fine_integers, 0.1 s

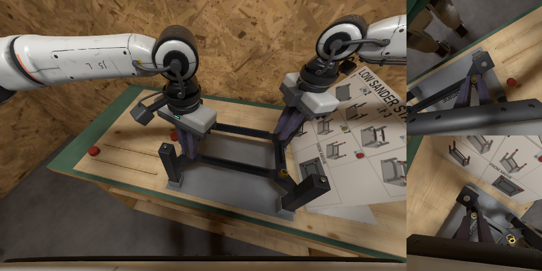R 449 -243 155, 0 0 -100, -98 -20 -1, 16. L 380 39 155, 0 0 -100, 57 82 0, 16. Base. Head 0 50. Camera 147 0 505, 64 0 -77, 0 -100 0
44944,-24281,15505,-24292,19827,-24,1626,38047,3855,15507,-9468,-29942,33,1625,0,0,0,10,8735

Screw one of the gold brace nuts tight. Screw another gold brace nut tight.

44960,-24379,15405,-18931,25102,26,1040,38047,3847,15410,-16239,-26871,29,1040,-1,-1,2,11,8735
